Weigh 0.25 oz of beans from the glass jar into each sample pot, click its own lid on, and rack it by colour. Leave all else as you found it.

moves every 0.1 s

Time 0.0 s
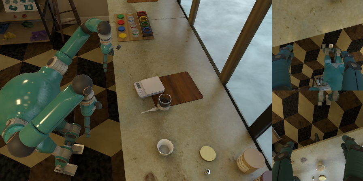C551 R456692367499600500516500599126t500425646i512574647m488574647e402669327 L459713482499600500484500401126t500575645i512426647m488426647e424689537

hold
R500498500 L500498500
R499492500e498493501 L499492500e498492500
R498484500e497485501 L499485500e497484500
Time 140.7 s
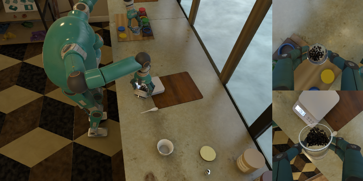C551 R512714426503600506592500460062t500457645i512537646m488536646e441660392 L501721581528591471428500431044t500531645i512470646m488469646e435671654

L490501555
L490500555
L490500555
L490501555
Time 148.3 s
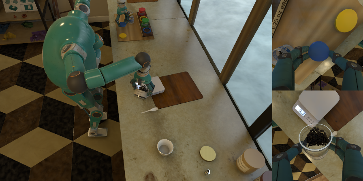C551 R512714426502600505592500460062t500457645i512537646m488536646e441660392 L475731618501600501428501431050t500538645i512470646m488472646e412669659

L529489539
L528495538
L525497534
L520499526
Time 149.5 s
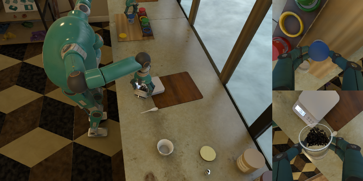C551 R512714426502600505592500460062t500457645i512537646m488536646e441660392 L490728639505600504428506431049t500537645i512470646m488472646e416672659

L494502499510500490500t500455480i500536486m500534486
L497504500506500494500t500455481m500535486
L501504501503500497500
L503502502
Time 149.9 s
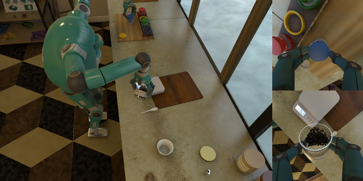C551 R512714426502600505592500460062t500457645i512537646m488536646e441660392 L489729640515598515430521432049t500537644i512470646m488472646e411669659

L503501503
L503500503499500501500
L502501502497500503500
L502502502495500505500
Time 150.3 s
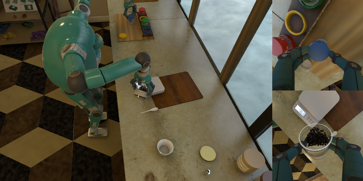C551 R512714426502600505592500460062t500457645i512537646m488536646e441660392 L490729641513598513429519432049t500537644i512470646m488472646e413670659

L502503502494500507500
L502503502494500507500
L501503501494500506500
L501503500495500505500
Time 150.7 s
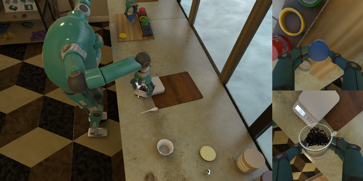C551 R512714426502600505592500460062t500457645i512537646m488536646e441660392 L490731641504600504428505431049t500537644i512470646m488472646e417673659

hold
hold
L500499501500500500500
hold
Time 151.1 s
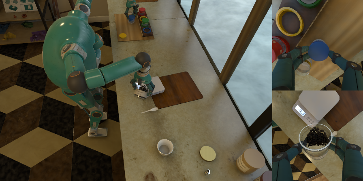C551 R512714426502600505592500460062t500457645i512537646m488536646e441660392 L491731641501600502428502431048t500537644i512470646m488472646e418673659

L500500500
hold
hold
L500504500
L500508500
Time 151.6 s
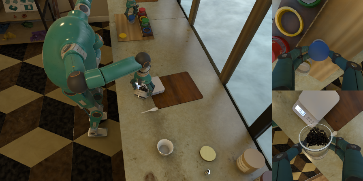C551 R512714426502600505592500460062t500457645i512537646m488536646e441660392 L491732641501600502428502431048t500536644i512470646m488472646e418673660

L499510500
L499512501
L500513501
L500514501
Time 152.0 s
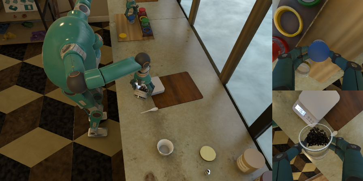C551 R512714426502600506592500460062t500457645i512537646m488536646e441660392 L491733641502600502428503431048t500536644i512470646m488473646e418674660

L500514501
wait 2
L499504501
L499493501
L500482500
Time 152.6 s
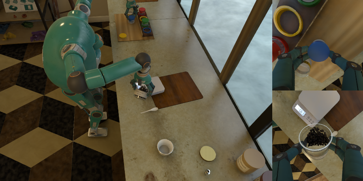C551 R512714426502600505592500460062t500457645i512537646m488536646e441660392 L491732641501600501428502431048t500536644i512470646m488473646e418674660

L500473500
L499481500e500493498
L499493500
hold
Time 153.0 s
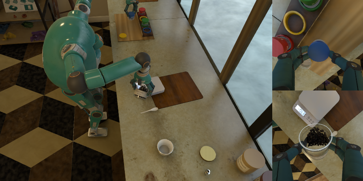C551 R512714426502600505592500460062t500457645i512537646m488536646e441660392 L490724641501600502428502431048t500536644i512470646m488473646e418671659

hold
L501489498
L503477495
L510470487
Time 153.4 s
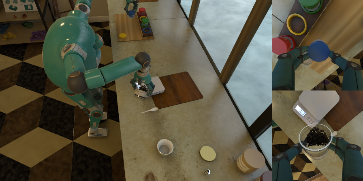C551 R512714426502600505592500460062t500457645i512537646m488536646e441660392 L491719640501600502428502431048t500536644i512470646m488473646e419671659

L518469478
L526476467
L531484460
L533493456
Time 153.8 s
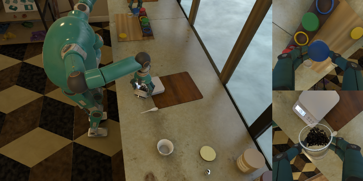C551 R512714426502600505592500460062t500457645i512537646m488536646e441660392 L502709627501600502428502431048t500536644i512470646m488473646e436673654

L534499455e545499476
L534506456499500500500e540495474
L532510458
L527520465
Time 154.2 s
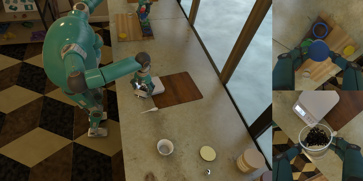C551 R512714426502600505592500460062t500457645i512537646m488536646e441660392 L516710609501600501428501431048t500536644i512470646m488473646e454673644

L521526473
L513526484
L506523493
L501514498
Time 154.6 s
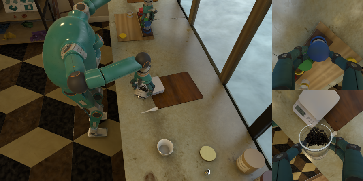C551 R512714426502600505592500460062t500457645i512537646m488536646e441660392 L523721601501600501428502431048t500536644i512470646m488473646e461678639

hold
L500500500
hold
hold
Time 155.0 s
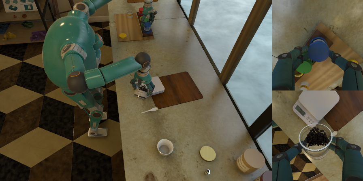C551 R512714426502600505592500460062t500457645i512537646m488536646e441660392 L523722600501600501428502431048t500536644i512470646m488473646e461679639

hold
L500502501
L500505502
L500508502500501500500
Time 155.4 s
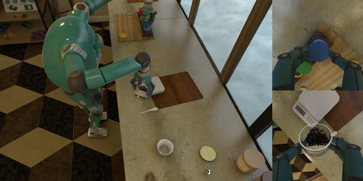C551 R512714426502600505592500460062t500457645i512537646m488536646e441660392 L523723601501600501428502431048t500536644i512470646m488473646e460679639

L500509501
L500509500
L500508500
hold
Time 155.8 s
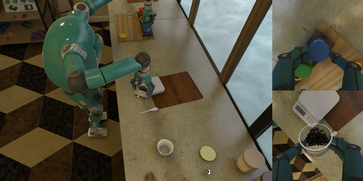C551 R512714426502600505592500460062t500457645i512537646m488536646e441660392 L523727601501600501427502431048t500536644i512470646m488473646e460680640

hold
L500503501
hold
Lt500465488i500528491m500526491
L500502501t500488498i500510498m500509498
L500501500t500501500i500499500m500499500
L500499500t500502500i500498500m500498500
L500496500t500503500i500497500m500497500
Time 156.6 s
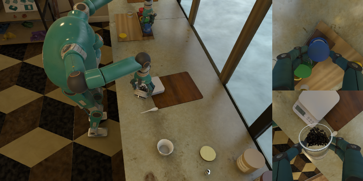C551 R512714426502600505592500460062t500457645i512537646m488536646e441660392 L523726601501600501427502431052t500539644i512468646m488470646e460680640

L500491500t500503500i500497500m500497500
L499486502t500512501i500485500m500483500
L494483509499500499500t500512501i500486500
L489483519497500498500t500507501i500489500m500487500
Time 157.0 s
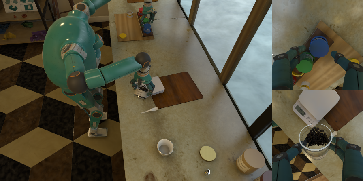C551 R512714426502600505592500460062t500457645i512537646m488536646e441660392 L522721602502600501427502431073t500548645i512457647m488458647e459678641

L482487532496500496500t500500501
L477493541494500495500t500498500
L474496545493500495500
L473498546493500495500
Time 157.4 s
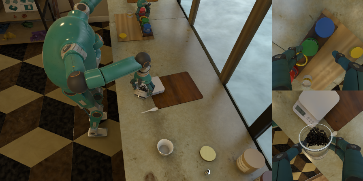C551 R512714426502600505592500460062t500457645i512537646m488536646e441660392 L513717618509599492427501431078t500548646i512453647m488453646e441676652

L474500546494500494500
L474500546494500494500
L473500546493500495500
L473501547493500495500
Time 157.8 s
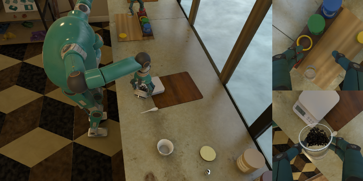C551 R512714426502600506592500460062t500457645i512537646m488536646e441660392 L501717638517597483428501431078t500548645i512453647m488453646e418672659

L474503546494500494500
L475506545494500495500
L477510540494501496500
L481514533495501496500
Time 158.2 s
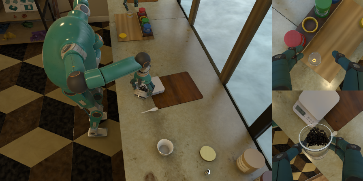C551 R512714426502600505592500460062t500457645i512537646m488536646e441660392 L490719656525593473427500431078t500548645i512453647m488453646e402665658

L487517522497500497500
L493518513
L497512505
L499504501500500500500
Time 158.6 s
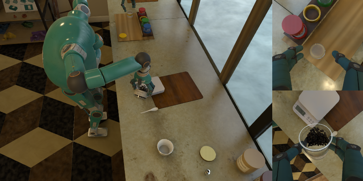C551 R512714426502600505592500460062t500457645i512537646m488536646e441660392 L486726663528591471428500431078t500548645i512453647m488453646e400663657

hold
hold
L501510499t500496500i500504500m500505500
L502519498t500488500i500512500m500513500
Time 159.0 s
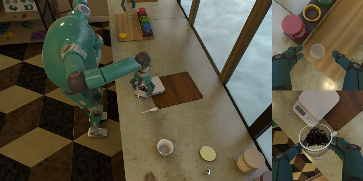C551 R512714426502600505592500460062t500457645i512537646m488536646e441660392 L486727663528591471428500431077t500548645i512454647m488454646e400663657

L501521498i500512500
L500518499t500489500i500512500m500512500
L500514500t500489500i500512500m500512500
L499510500t500488500i500512500m500511500
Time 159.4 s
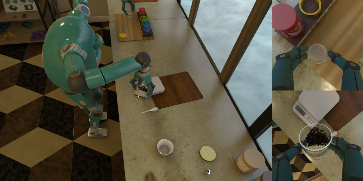C551 R512714426502600505592500460062t500457645i512537646m488536646e441660392 L487735662528591471428500431049t500534646i512467647m488468646e401665658

L499505500t500498500i500502500m500502500
L499503500t500495498i500502499m500503499
Lt500491497i500506498m500507498
Lt500490497i500508498m500508498
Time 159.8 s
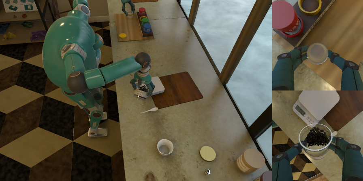C551 R512714426502600505592500460062t500457645i512537646m488536646e441660392 L487736662528591471428500431045t500532645i512470647m488470646e401665658

Lt500489498i500509499m500509499
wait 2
L500489498i500508498m500509498
L501478494
L503470483
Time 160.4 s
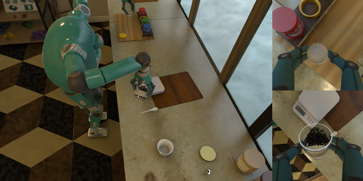C551 R512714426502600505592500460062t500457645i512537646m488536646e441660392 L487732661528591471428500431044t500532645i512470647m488470646e400664658

L505470470
L507476458
L509485450
L510492446
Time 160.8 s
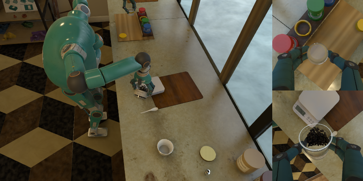C551 R512714426502600505592500460062t500457645i512537646m488536646e441660392 L490722644528592471428500431044t500532645i512470646m488470646e399662657

L510497445
L510499445
L510500445
L509500445e527512503
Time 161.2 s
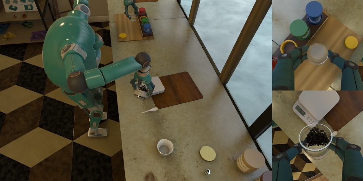C551 R512714426502600505592500460062t500457645i512537646m488536646e441660392 L495721620528592471428500431044t500532645i512470646m488470646e407667659

L509500445499500500500
L510499444
L509501445
L510499445
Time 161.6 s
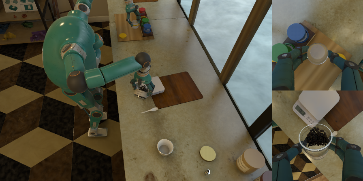C551 R512714426502600505592500460062t500457645i512537646m488536646e441660392 L499721596527592471427500431044t500532645i512470646m488470646e424673658

L510499445499500499500
L509500445
L509500445499499500500e550507475
L510500445e549504470
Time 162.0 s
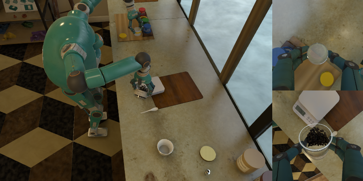C551 R512714426502600505592500460062t500457645i512537646m488536646e441660392 L504721573528591471428500431044t500532645i512470646m488470646e446678650

L510500445e547504466
L509500445e544503462
L508501445e541502459
L509500445e538500456
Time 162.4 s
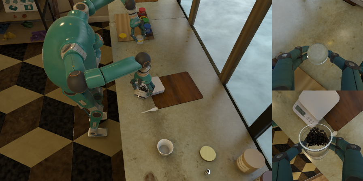C551 R512714426502600505592500460062t500457645i512537646m488536646e441660392 L508721549528591471428500431044t500532645i512470646m488470646e465680634

L509499445499500500500
L509500445
L509499445
L509500445
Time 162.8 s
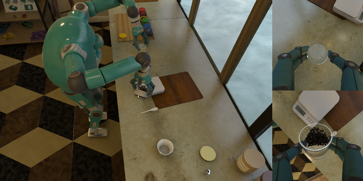C551 R512714426502600505592500460062t500457645i512537646m488536646e441660392 L513721525528591471428500431044t500532645i512470646m488470646e479679613

L509500446
L509500446
L509499445
L509500445
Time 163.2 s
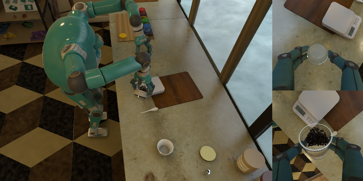C551 R512714426502600505592500460062t500457645i512537646m488536646e441660392 L517721501528591471428500431044t500532645i512470646m488470646e485678590

L509500446
L509501446
L509502446
L509505447
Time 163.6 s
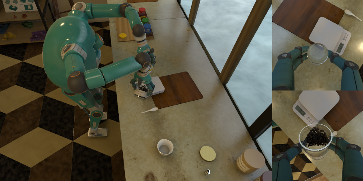C551 R512714426502600505592500460062t500457645i512537646m488536646e441660392 L522721477528591471428500431044t500532645i512470646m488470646e484678565

L509509449500500500500
L507515459
L505519471
L504519485
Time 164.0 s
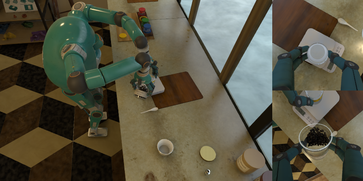C551 R512714426502600505592500460062t500457645i512537646m488536646e441660392 L525727459528592471428500431044t500532645i512470646m488470646e476680543

L502516495
L501509499
hold
hold
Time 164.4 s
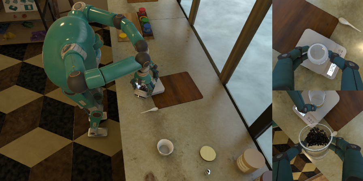C551 R512714426502600505592500460062t500457645i512537646m488536646e441660392 L525731457528591471428500431044t500532645i512471646m488471646e476682541

Lt500491498i500505499m500506499
Lt500497500i500502500m500502500
Lt500501500i500499500m500499500
Lt500502500i500498500m500498500
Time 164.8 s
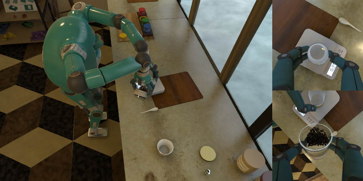C551 R512714426502600505592500460062t500457645i512537646m488536646e441660392 L525731457528591471428500431046t500533646i512470646m488470646e476683541

Lt500503500i500497500m500497500
Lt500504500i500496500m500496500
Lt500512500i500488500m500488500
Lt500513500i500486500m500486500
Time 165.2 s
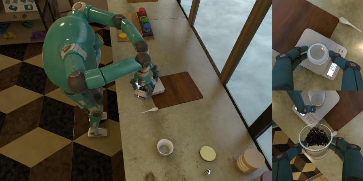C551 R512714426502600505592500460062t500457645i512537646m488536646e441660392 L525732457528591471428500431056t500538646i512465646m488465646e476683541

Lt500510500i500488500
Lm500493500
hold
hold
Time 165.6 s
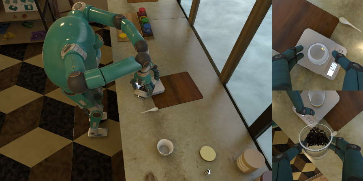C551 R512714426502600505592500460062t500457645i512537646m488536646e441660392 L525732457528591471428500431077t500548646i512454646m488454646e476683541

hold
L500499500
L500497500
L500493500
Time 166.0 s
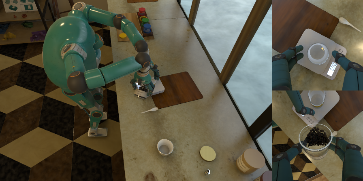C551 R512714426502600505592500460062t500457645i512537646m488536646e441660392 L525731457528591471428500431078t500548646i512454646m488453646e476682541

L500489501
L500484501
L499481501
L495480505498500499500
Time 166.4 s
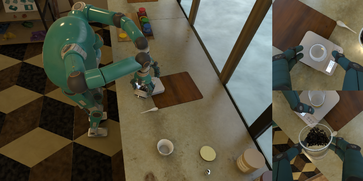C551 R512714426502600505592500460062t500457645i512537646m488536646e441660392 L525725458528591471428500431078t500548646i512454646m488453646e475679541

R501500501 L490481510497500497500
R504500508498500501500 L485487518495500495500
R507501516497500501500 L480493522493500494500
R510502522495500502500 L477498525493500494500
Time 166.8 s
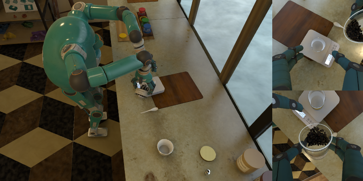C551 R513714429501600503592500460062t500457645i512537646m488536646e444658394 L519719464535587464428500430078t500548646i512454646m488453646e482676557

R513504528493500503500 L476500525493501494500
R514506529492500504500 L478503522494501495500
R511506523492500504500 L482505517495500496500
R507504514494500503500 L488505510497500497500
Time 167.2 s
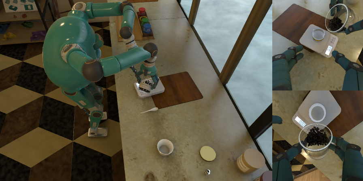C551 R518717441496600492592500460062t500457645i512537646m488536646e458653403 L510720474542580457428500431078t500548646i512454646m488453646e485677573

R503502506 L494502504
Re501496503
hold
L500501500
